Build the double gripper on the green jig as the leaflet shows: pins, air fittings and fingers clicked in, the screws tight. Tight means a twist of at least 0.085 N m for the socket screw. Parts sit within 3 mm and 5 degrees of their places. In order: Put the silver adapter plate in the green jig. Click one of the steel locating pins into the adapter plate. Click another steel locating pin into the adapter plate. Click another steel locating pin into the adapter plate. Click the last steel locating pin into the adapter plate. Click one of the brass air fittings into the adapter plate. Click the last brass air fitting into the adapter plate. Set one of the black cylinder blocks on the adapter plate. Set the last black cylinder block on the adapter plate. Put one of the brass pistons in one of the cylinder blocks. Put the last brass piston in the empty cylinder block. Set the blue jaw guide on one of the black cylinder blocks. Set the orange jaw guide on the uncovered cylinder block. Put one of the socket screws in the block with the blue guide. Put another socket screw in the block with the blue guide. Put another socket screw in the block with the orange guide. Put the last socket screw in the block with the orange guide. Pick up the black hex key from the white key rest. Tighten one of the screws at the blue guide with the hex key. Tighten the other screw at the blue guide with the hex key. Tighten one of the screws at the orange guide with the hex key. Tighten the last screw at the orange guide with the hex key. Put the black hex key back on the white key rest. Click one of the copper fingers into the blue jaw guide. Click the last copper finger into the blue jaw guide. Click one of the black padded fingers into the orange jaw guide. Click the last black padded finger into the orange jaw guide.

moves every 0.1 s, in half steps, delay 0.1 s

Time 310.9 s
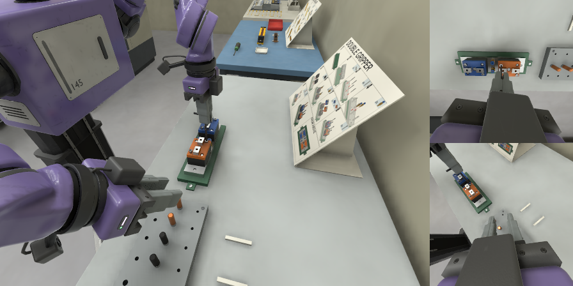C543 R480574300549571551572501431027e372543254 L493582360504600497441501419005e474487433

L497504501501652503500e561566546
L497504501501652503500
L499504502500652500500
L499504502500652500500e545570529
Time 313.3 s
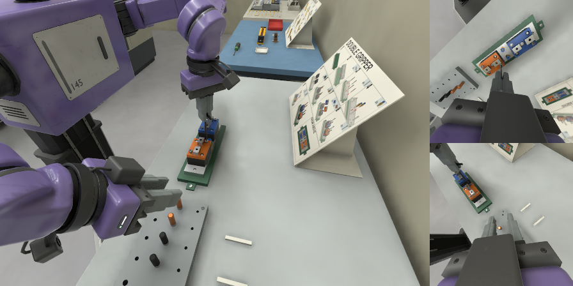C543 R480574300549571551572501431027e372543254 L493580361498600504581499558005e493523443

L500498500500350500500e485450505
L501498498500350500500
L501498498500350500500e480448501
L501498498500350500500
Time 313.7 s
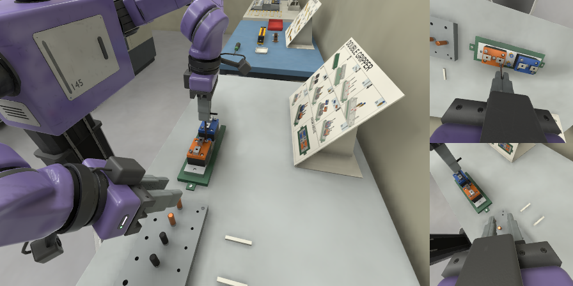C543 R480574300549571551572501431027e372543254 L493580360496600501507500600005e491514443

L501500498500350500500e475444497
L501500498500350500500
L500500500500348500500e468440487
L502498501500348500500
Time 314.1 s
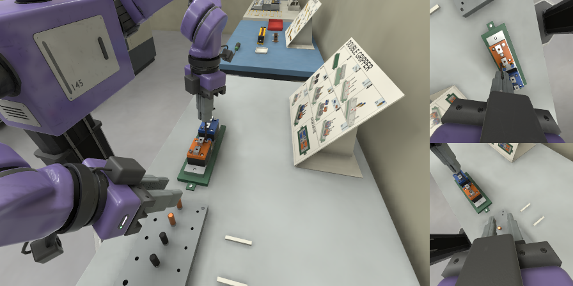C543 R480574300549571551572501431027e372543254 L493580360497600497427500568005e487504442

L502498501500348500500e460438477
L502498501500350500500
L502500501500350500500
L502500501498350499500e443442460
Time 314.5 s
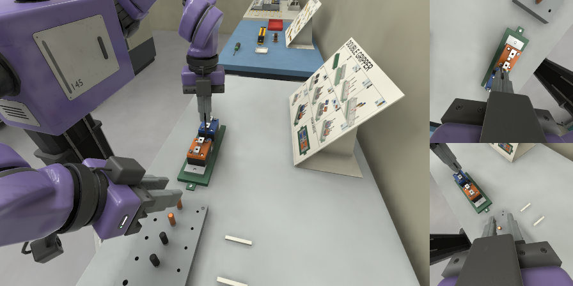C543 R480574300549571551572501431027e372542254 L493580360501600496403500474005e477490437

L502498501498350499500
L502498501498350499500
L501498503500350500500e435458446
L501498503500348500500
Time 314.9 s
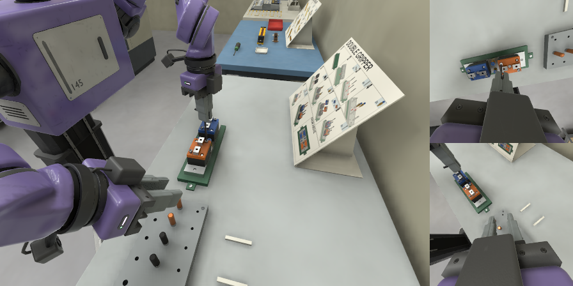C543 R480574300549571551572501431027e372543254 L493580360504600498449500414005e469483431

L501500503500348500500
L501500503498354499500e438480445
L501500503498376499500
L500498500498402499500e470494473
